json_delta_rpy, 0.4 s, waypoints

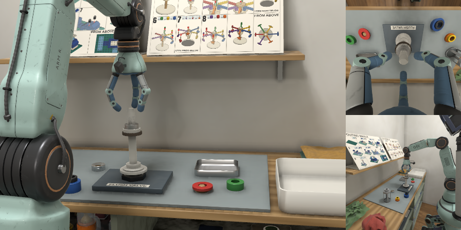R 438 2 239, 0 0 -100, 41 91 0, 55, tips 0 -37 146, 30 17 146, -30 18 146. Base. Camera -663 -463 450, 94 29 -20, 29 -96 -3

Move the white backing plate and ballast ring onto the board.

{"arm": {"position": {"x": 0.0, "y": 0.0, "z": -59.8}, "grip": 0.43, "thumb": {"thumb_x": 0.0, "thumb_y": -2.5, "thumb_z": 0.5}, "index": {"index_x": 3.2, "index_y": 2.3, "index_z": 0.5}, "middle": {"middle_x": -3.2, "middle_y": 1.3, "middle_z": 0.5}}, "base": {"forward": 0.0, "left": -0.1, "turn_left": 0.0}}
